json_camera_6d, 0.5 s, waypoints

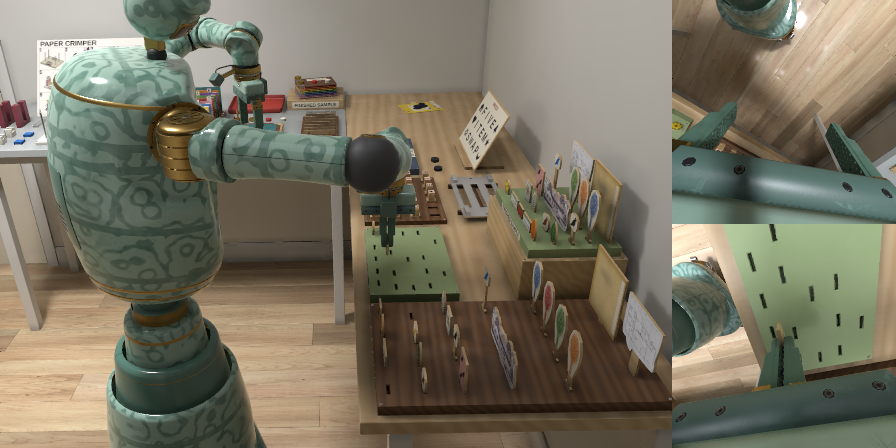R 110 35 1373, 3 89 46, 100 -2 -1, 3. L -213 -249 1611, 2 88 47, -42 -42 81, 110. Base. Camera 748, -2 -88 -47
{"right": {"position": [0.110, 0.035, 1.373], "rotation": [0.000, -0.464, 0.886, 1.000, -0.022, -0.012], "gripper": 0.003}, "left": {"position": [-0.213, -0.249, 1.611], "rotation": [-0.907, 0.216, -0.362, -0.421, -0.416, 0.806], "gripper": 0.110}, "base": [0.000, 0.000, 0.000]}

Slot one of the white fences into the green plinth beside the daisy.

{"right": {"position": [0.091, 0.011, 1.465], "rotation": [-0.001, -0.469, 0.883, 1.000, -0.025, -0.012], "gripper": 0.000}, "left": {"position": [-0.213, -0.249, 1.610], "rotation": [-0.907, 0.216, -0.361, -0.420, -0.415, 0.807], "gripper": 0.110}, "base": [0.000, 0.000, 0.000]}
